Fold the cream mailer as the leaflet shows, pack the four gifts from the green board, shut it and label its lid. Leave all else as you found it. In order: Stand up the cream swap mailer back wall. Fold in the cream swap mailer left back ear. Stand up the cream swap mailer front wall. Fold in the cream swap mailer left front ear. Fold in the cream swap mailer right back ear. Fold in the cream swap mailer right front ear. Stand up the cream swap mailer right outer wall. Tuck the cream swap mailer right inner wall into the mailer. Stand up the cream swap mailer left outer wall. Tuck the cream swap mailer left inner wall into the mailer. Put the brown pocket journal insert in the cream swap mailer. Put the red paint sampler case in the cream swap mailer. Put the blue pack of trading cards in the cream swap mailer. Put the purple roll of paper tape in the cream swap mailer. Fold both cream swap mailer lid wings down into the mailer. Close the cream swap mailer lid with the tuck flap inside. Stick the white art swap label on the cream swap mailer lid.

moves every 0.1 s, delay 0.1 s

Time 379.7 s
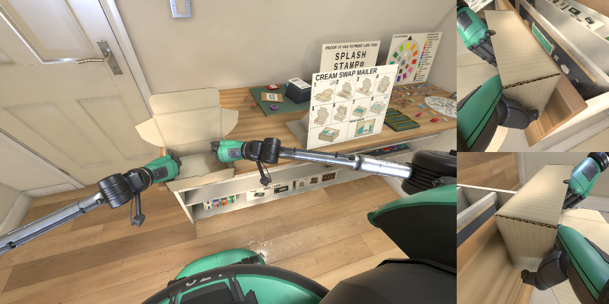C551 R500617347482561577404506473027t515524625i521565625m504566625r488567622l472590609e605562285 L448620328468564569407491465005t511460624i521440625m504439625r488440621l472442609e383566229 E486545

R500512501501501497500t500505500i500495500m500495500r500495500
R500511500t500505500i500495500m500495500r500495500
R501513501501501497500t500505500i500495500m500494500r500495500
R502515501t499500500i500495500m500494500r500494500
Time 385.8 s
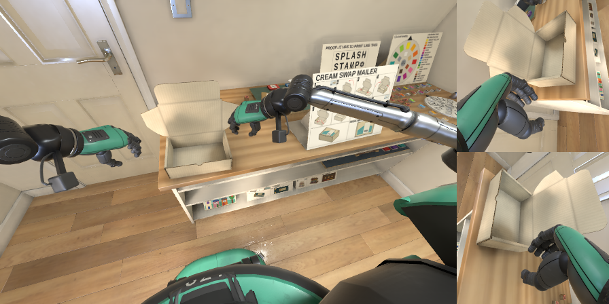C551 R520587344506598521408498539034t515522624i521571625m504572625r487572621l473576610e612543285 L425591315489598518445509417034t515478624i521429625m504428625r488428622l473426609e374539215 E486545

R537488495487526504500 L476516507513477488500
R540492494490526505500 L481521511517480489500
R537495494493523505500 L486519511517484491500
R534496495495520504500 L488518510516486492500
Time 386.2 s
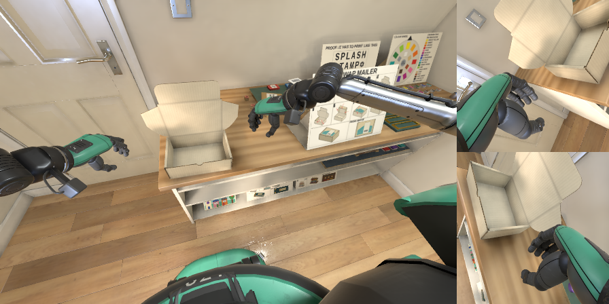C551 R533584341504600507424498565034t515522624i521571625m504572625r487572621l473574609e620537274 L418597319496594534469531410034t515478624i521429625m504428625r488428622l473426609e374538208 E486545

R530497495496517503500 L488518510515486493500
R525498496496514503500 L489518510515486492500
R521498497496512502500 L488517511515485492500
R516498498497509502500 L488517512515485493500e504526505
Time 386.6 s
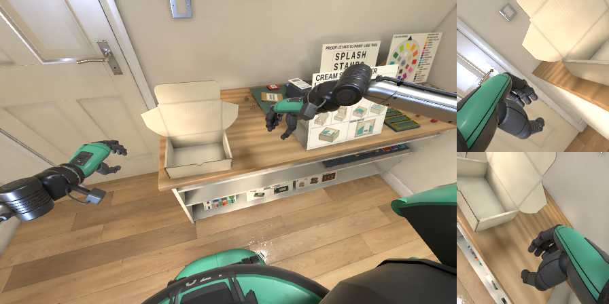C551 R545583339501600501441500581034t515522624i521571625m504572625r487572621l473574609e624532265 L412605325496584554494554416034t515478624i521429625m504428625r488428622l473426609e375543209 E486545

R508499498499505501500 L489516512515486493500e505528506
R502500499 L492513508512489494500
hold
hold
